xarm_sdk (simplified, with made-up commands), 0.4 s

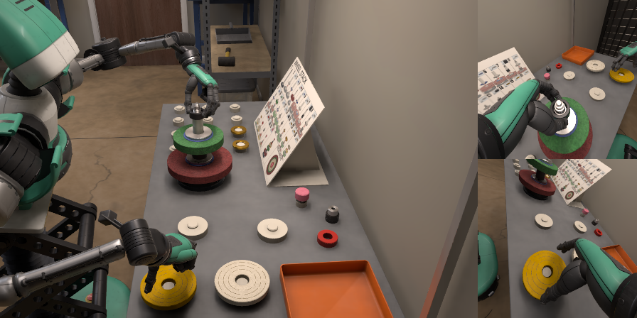R 369 -366 858, -12 13 -98, 74 67 0, 96, tips 15 -12 123, 23 105 125, 6 106 125, -10 40 66, -21 39 60. L 503 87 1010, -29 -38 -88, -80 61 0, 38, tips 16 -20 124, 23 -73 125, 6 -73 125, -10 -43 56, -22 -42 51. Base. Camera 371 -1066 1574, 18 83 -53, 98 -21 0
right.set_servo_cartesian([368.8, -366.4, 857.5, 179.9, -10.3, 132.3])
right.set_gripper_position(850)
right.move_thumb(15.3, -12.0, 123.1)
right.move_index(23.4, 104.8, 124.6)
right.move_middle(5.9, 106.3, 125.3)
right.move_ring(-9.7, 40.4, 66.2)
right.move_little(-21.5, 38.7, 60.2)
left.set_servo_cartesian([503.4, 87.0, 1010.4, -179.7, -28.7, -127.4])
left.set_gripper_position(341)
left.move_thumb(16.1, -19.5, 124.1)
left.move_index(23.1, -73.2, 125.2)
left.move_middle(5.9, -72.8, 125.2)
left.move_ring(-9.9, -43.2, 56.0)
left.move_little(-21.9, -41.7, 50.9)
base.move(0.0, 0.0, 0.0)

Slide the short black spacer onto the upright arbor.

right.set_servo_cartesian([368.7, -366.5, 857.5, 179.9, -10.3, 132.3])
right.move_thumb(16.0, -12.2, 123.5)
right.move_index(23.4, 105.9, 124.5)
right.move_middle(5.5, 106.3, 125.3)
right.move_ring(-9.8, 40.6, 66.2)
right.move_little(-21.3, 38.7, 60.4)
left.set_servo_cartesian([502.7, 86.9, 975.5, -179.8, -28.7, -127.4])
left.set_gripper_position(209)
left.move_thumb(17.0, -47.5, 116.1)
left.move_index(22.3, -57.0, 121.4)
left.move_middle(6.4, -58.9, 121.2)
left.move_ring(-10.0, -43.4, 55.9)
left.move_little(-21.5, -41.7, 50.8)
base.move(0.2, 0.0, 0.0)
